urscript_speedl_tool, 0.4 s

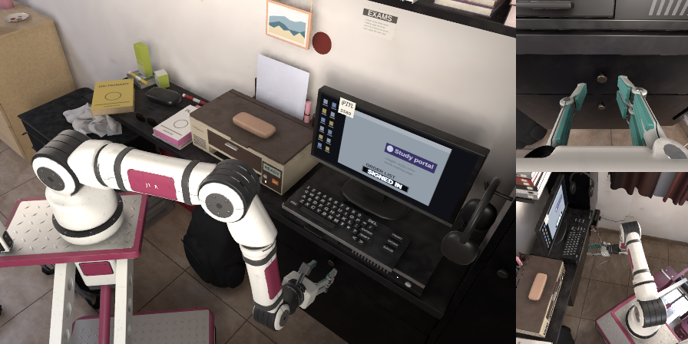R 183 972 663, 60 37 71, 76 0 -65, 51. Camera 1675, 0 67 74, 100 -1 0

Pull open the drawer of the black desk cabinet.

speedl(in_tool([-0.001, -0.001, 0.078, -0.01, 0.00, 0.01]), a=5)
rq_move(159)
